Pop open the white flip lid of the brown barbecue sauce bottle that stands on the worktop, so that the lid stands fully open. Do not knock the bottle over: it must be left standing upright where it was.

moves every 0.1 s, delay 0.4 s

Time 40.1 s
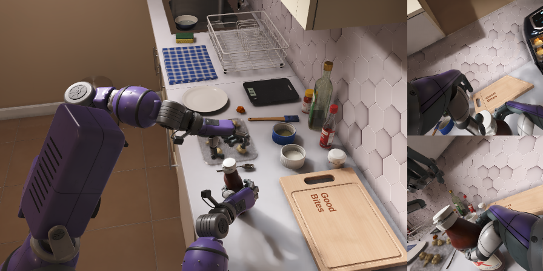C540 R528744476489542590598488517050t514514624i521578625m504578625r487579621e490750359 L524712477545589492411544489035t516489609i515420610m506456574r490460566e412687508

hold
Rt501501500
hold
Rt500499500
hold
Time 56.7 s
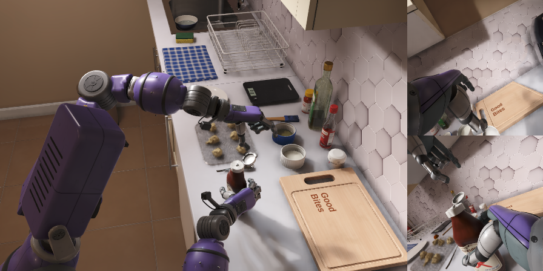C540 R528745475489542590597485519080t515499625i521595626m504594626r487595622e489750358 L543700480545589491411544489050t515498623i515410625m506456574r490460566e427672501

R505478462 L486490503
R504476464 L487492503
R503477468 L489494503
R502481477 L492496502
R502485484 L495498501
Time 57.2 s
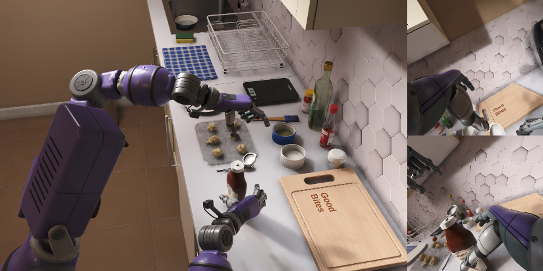C540 R530737460489542590597485519093t515492624i521601625m504601626r487601622e493749346 L535692481545589491411544489053t516500625i515407625m506456574r490460566e421673502

R502492492 L498499501
R501498498
hold
hold
hold
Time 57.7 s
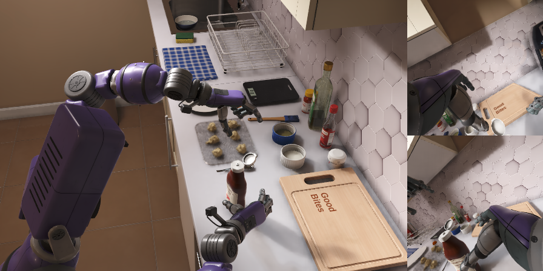C540 R531727447489542590597485519093t515492624i521601625m504601626r487601622e496744333 L531689482545589491411544489054t516500625i515407625m506456574r490460566e417674504

hold
R500500500
hold
hold
hold
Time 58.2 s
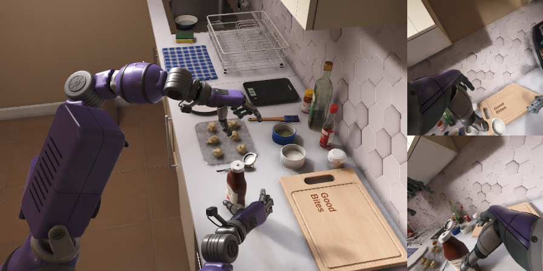C540 R531727447489542590597485519093t515492624i521601625m504601626r487601622e497743332 L531689482545589491411544489054t516500625i515407625m506456574r490460566e417675504

hold
hold
hold
hold
hold
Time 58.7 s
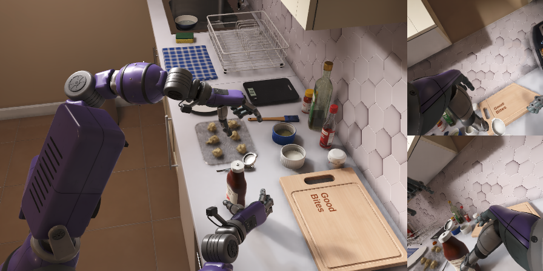C540 R531727447489542590597485519093t515492624i521601625m504601626r487601622e497743332 L531689482545589491411544489054t516500625i515407625m506456574r490460566e417675504

done
